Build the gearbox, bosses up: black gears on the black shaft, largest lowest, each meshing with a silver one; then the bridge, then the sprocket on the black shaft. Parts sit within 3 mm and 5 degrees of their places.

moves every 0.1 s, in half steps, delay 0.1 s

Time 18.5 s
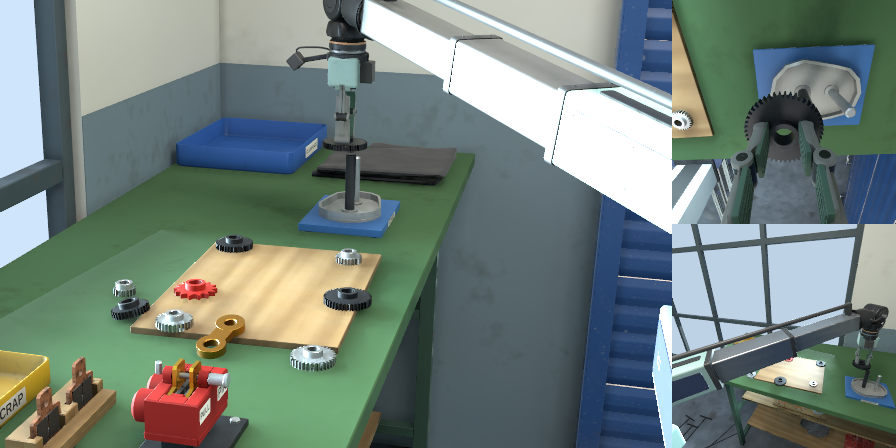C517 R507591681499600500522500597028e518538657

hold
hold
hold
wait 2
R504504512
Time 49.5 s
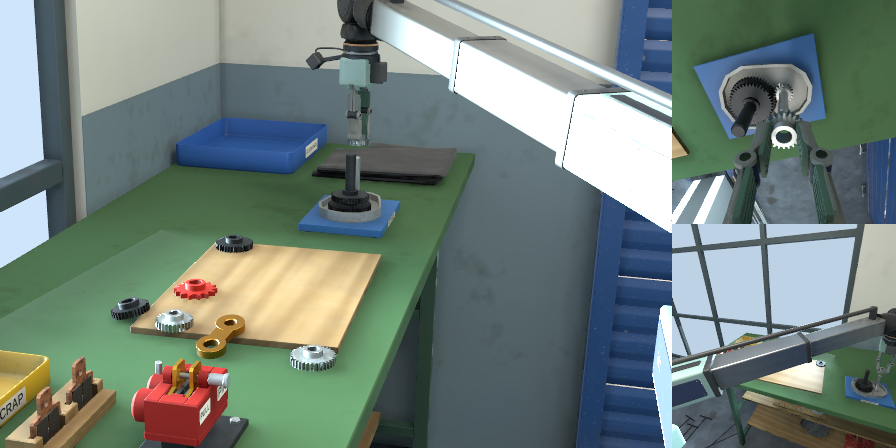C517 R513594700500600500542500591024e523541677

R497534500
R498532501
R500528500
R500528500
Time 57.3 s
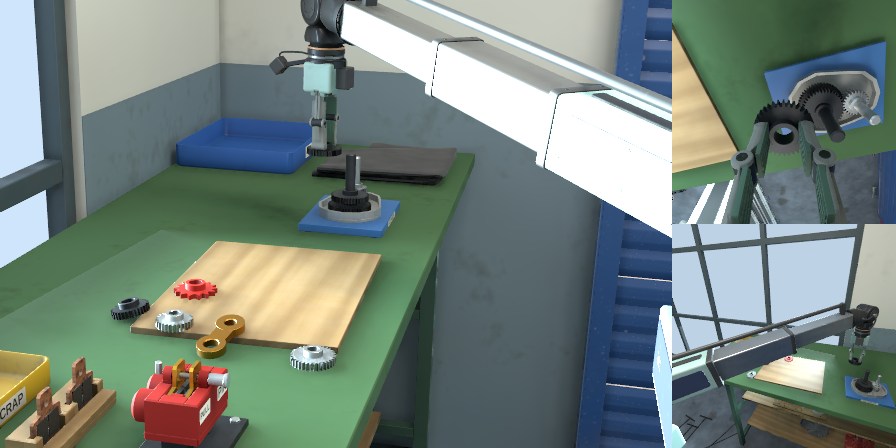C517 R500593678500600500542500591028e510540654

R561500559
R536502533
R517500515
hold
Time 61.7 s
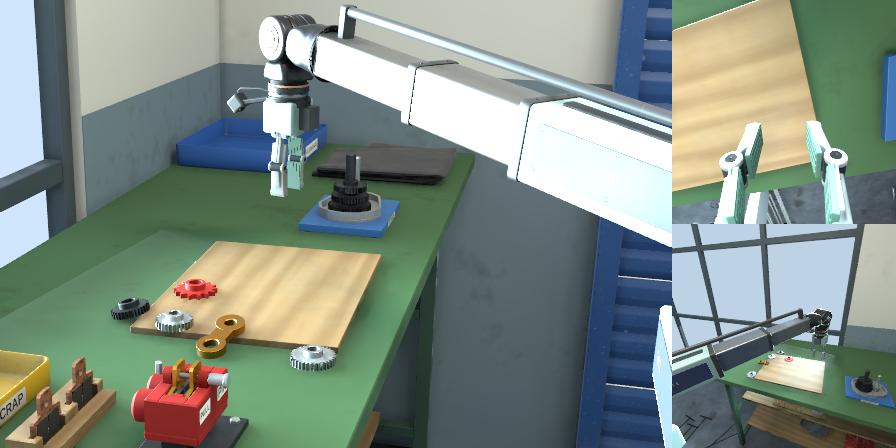C517 R482603630499600500542500591042e499549611

R441520374
R442520376
R442520376
R442520376
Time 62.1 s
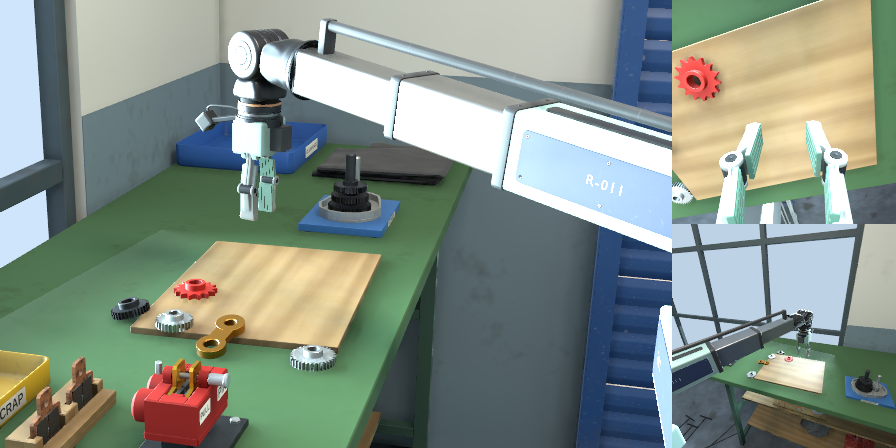C517 R472606609499600500542500591042e491552591

R439520375
R439520375
R441520374
R442520376
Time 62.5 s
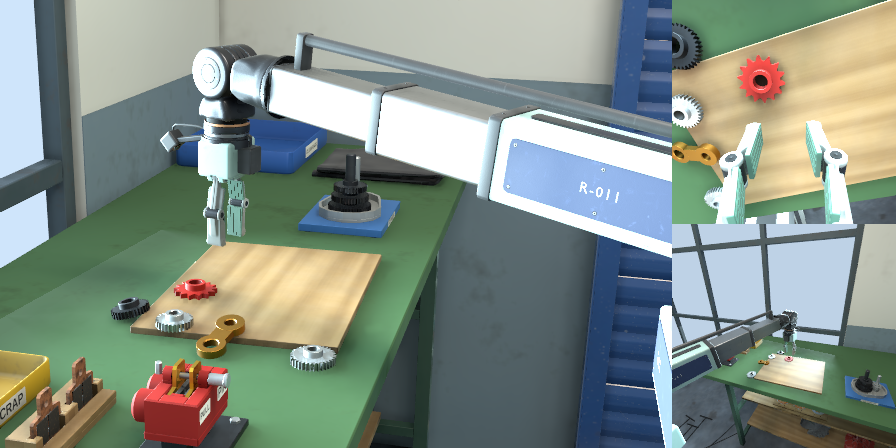C517 R462609588499600500542500591042e483555573

R444520379
R446518385
R455514406
R466510430
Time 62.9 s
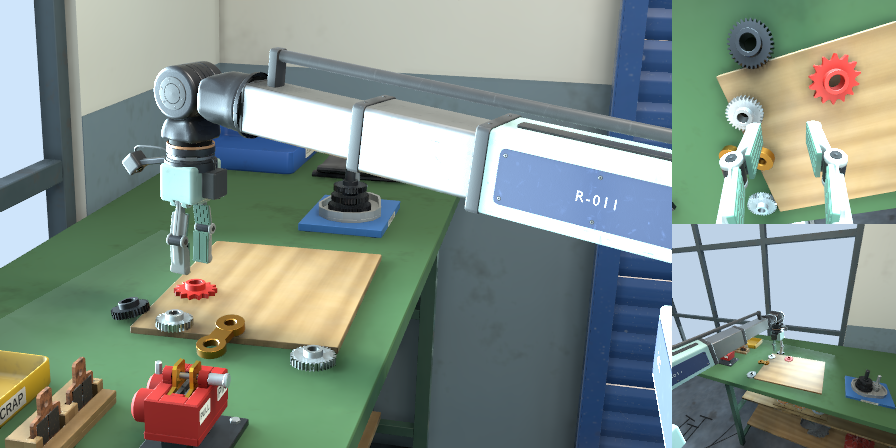C517 R453613568499600500542500591042e475558555

R479506460
hold
hold
hold
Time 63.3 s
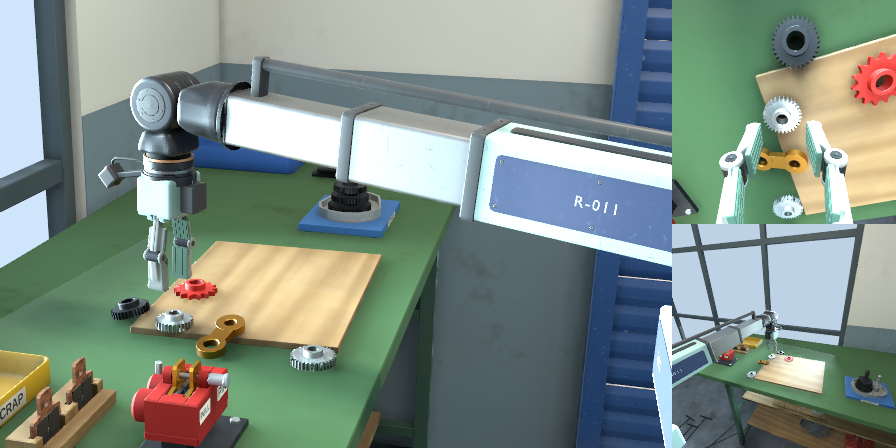C517 R449614558499600500542500591042e472559547

hold
R503514498
R506528495502500499500
R508544494
R508552494
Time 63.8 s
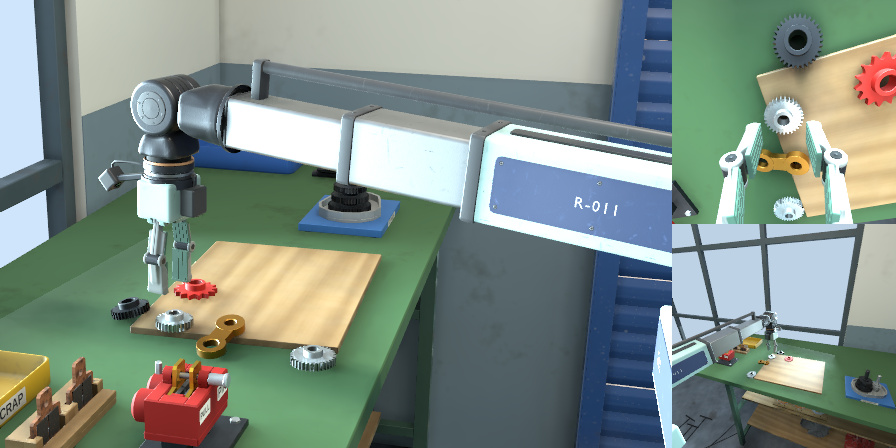C517 R449616558498600500542501591042e472561547

R505550496
R502540499
R502526499
hold
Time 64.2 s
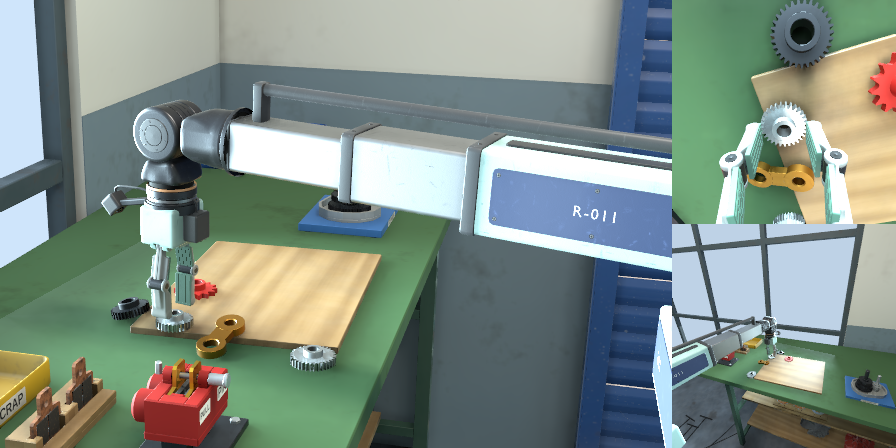C517 R450624557499600501542500591042e473567546

hold
hold
R500500500500500500472
hold
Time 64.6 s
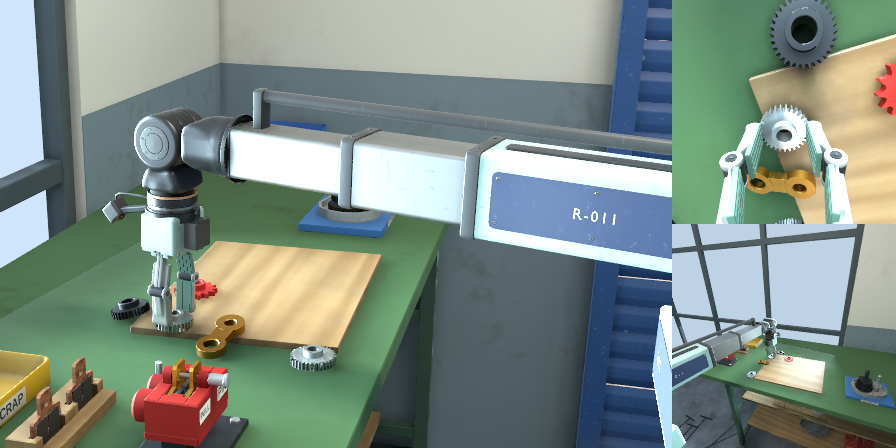C517 R450626557499600501542500591042e473569546

hold
hold
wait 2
R498496501
R500476503
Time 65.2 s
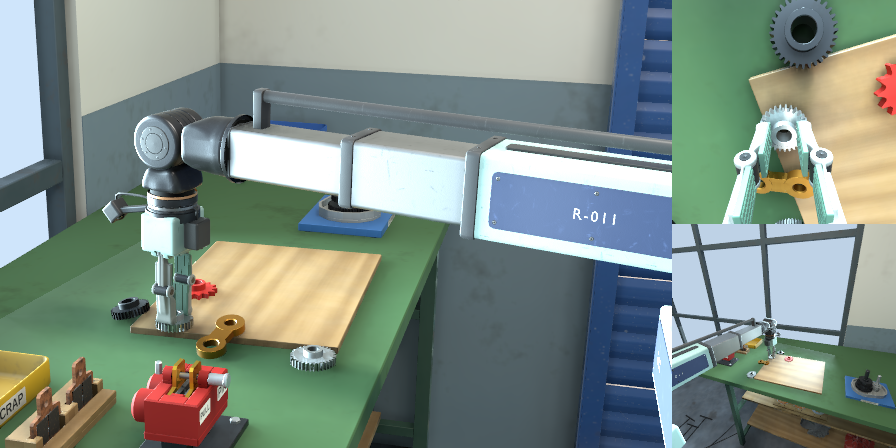C517 R450625557499600501542500591024e473569546

R502452506
R512424526
R525410552499502498500
R538414585
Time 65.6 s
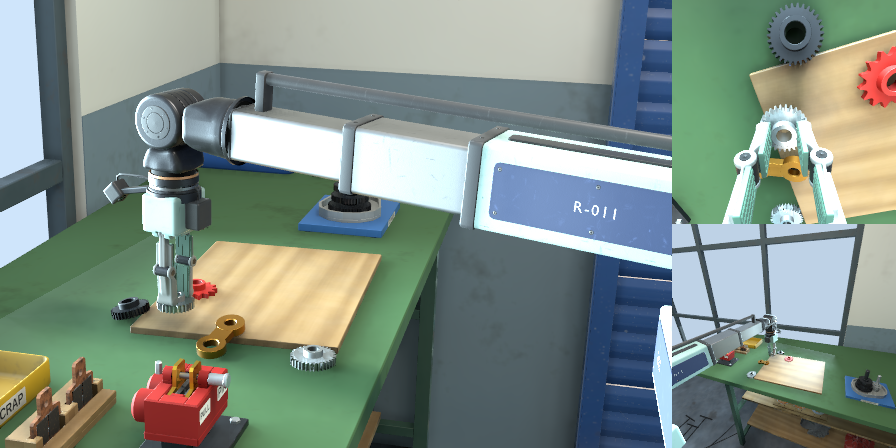C517 R451617559499600501542500591024e473564547

R547430607
R554450622500502500500
R556464628
R559474632500504500500
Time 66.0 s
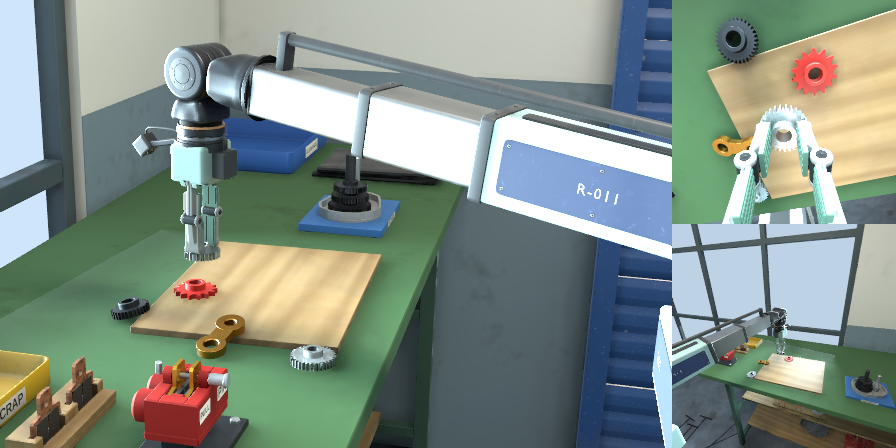C517 R458606577499600500543501590024e479553561

R559478632
R560482633502504499500
R560482633
R560482633502504499500
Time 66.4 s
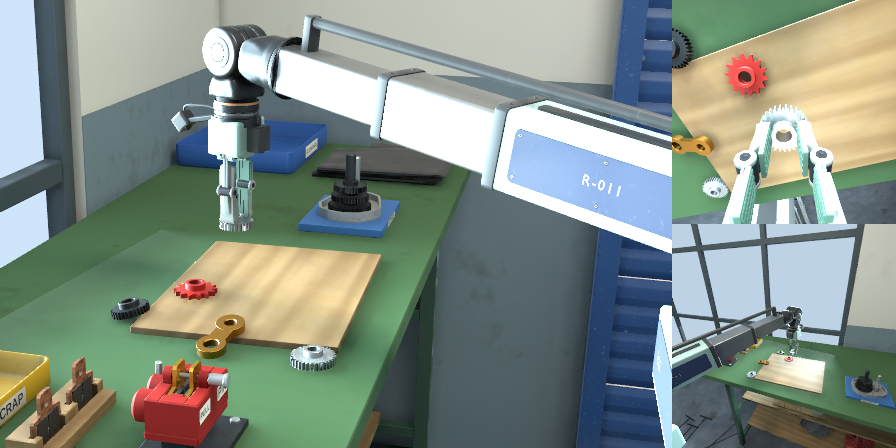C517 R468602599499600500545501589024e486549580

R560482633
R560480633500504500500
R560480633
R558480634500504500500
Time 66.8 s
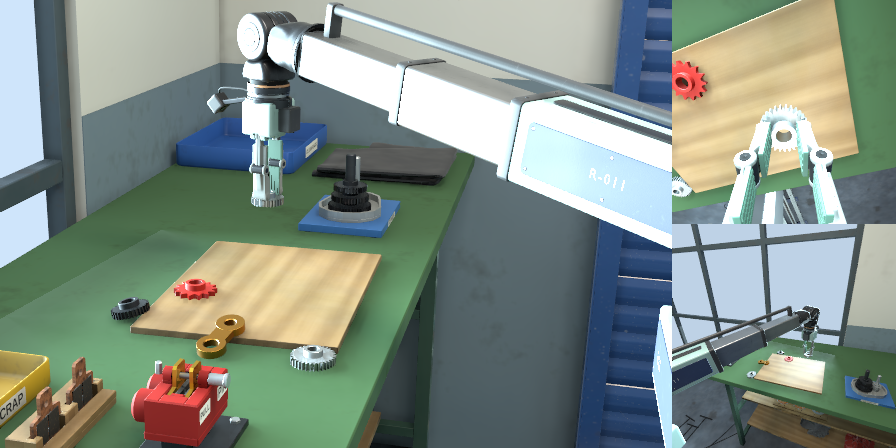C517 R478600621499600500547501588024e494547600

R558482634
R559482632502504499500
R559482632
R560484633502504499500
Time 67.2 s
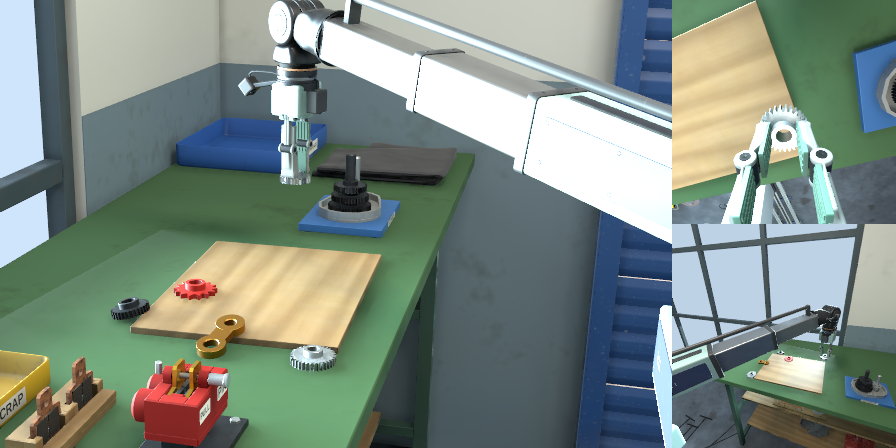C517 R488597643500600500548501588024e502544621

R560484633
R560486633500504500500
R560488633
R560490633
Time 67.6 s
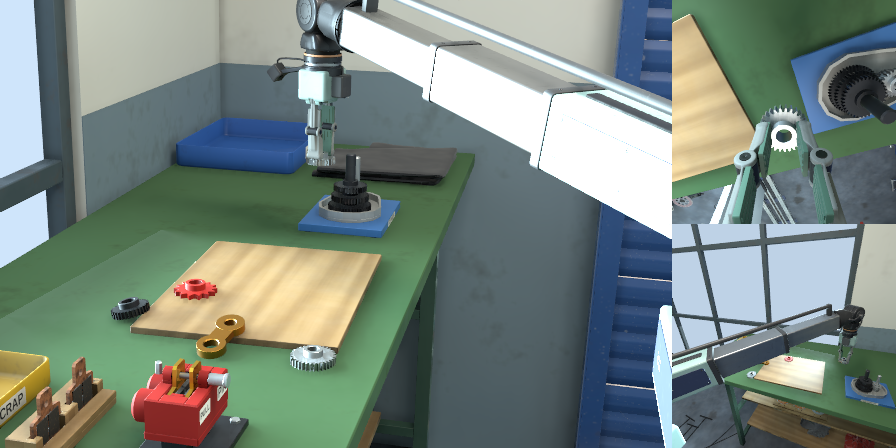C517 R498594665500600500550500587024e509541642

R558494634500502500500
R557496630
R554500622
R547502603502502499500
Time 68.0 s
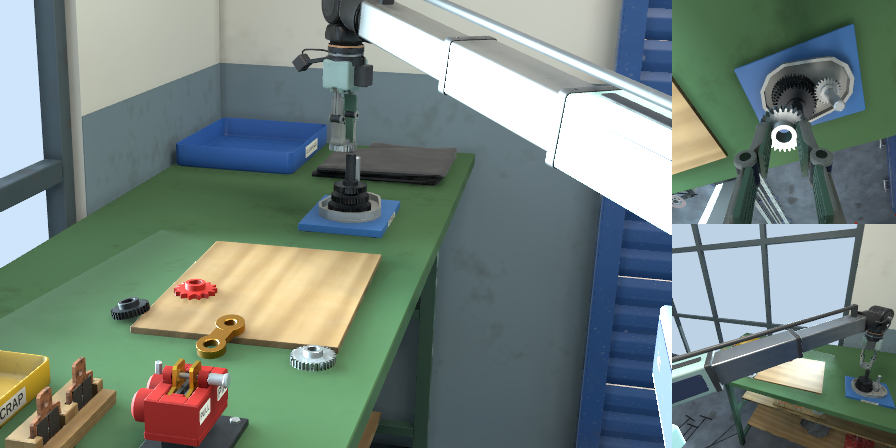C517 R507593687500600499551501586024e517540663

R534504577
R520502545
hold
hold
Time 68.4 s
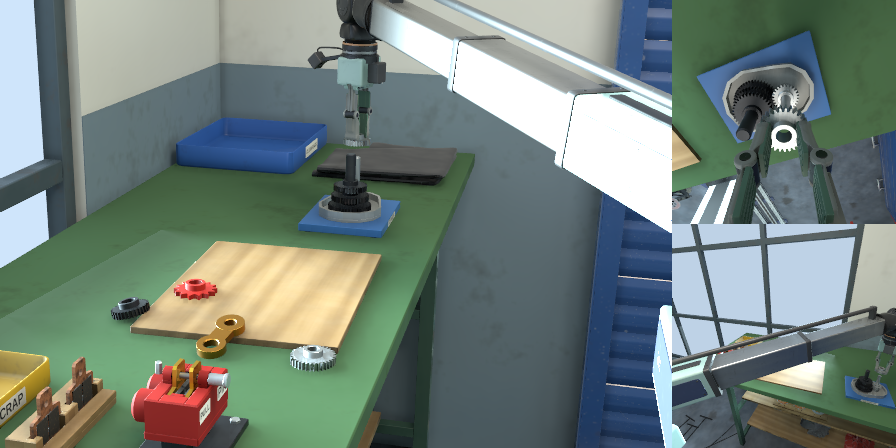C517 R513594700500600500551500586024e523540677

hold
hold
R500512500
R499524498
R499532498
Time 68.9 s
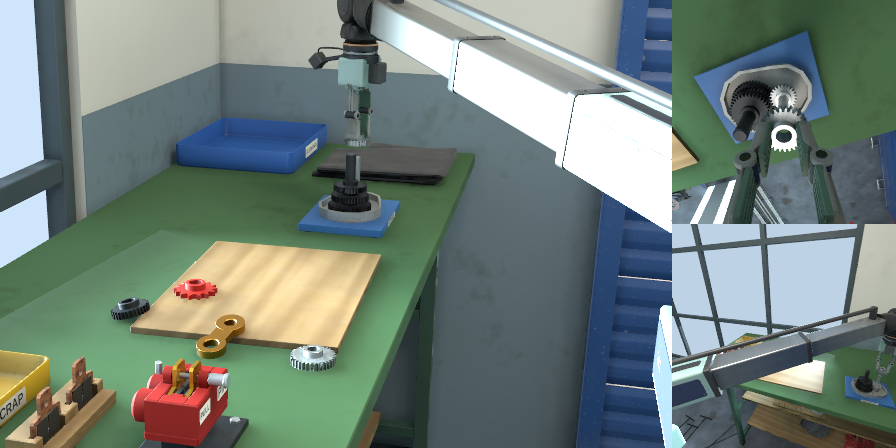C517 R513595700500600500551500586024e523541677

R499530498501500502500
R502526499
R502524499
R500526500
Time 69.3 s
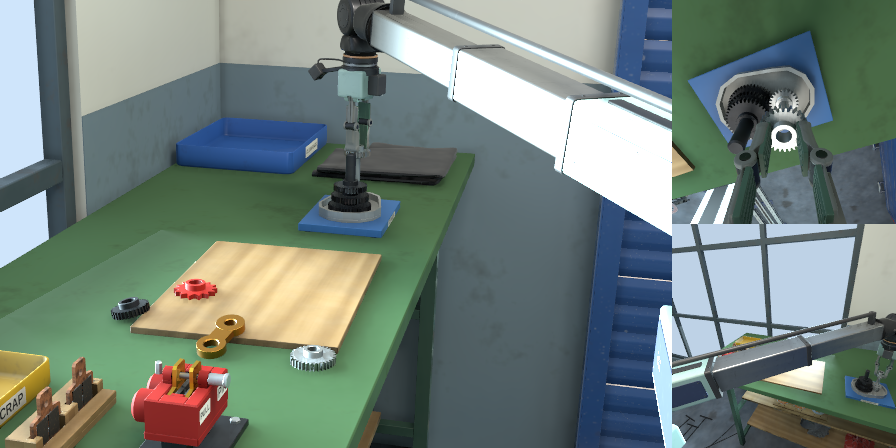C517 R513600700500600500551500586024e523545677

R500532500
R500546500
R500556500
R500554500
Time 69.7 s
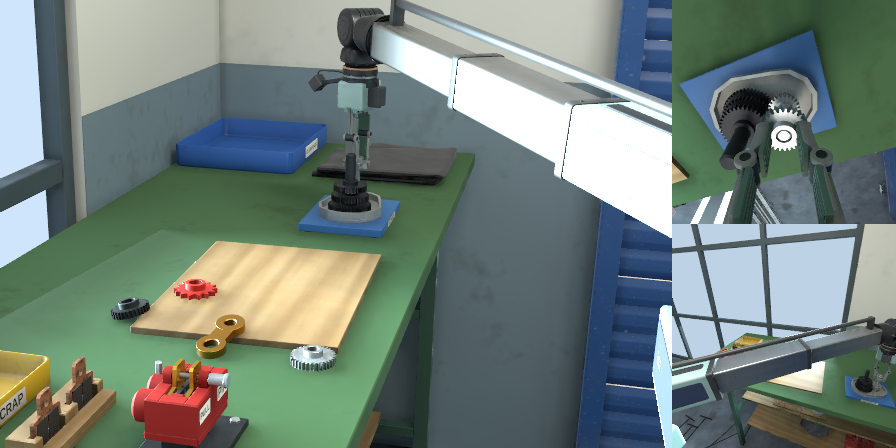C517 R513606700499600501551500586024e523550677

R500542500
R500522500
hold
hold
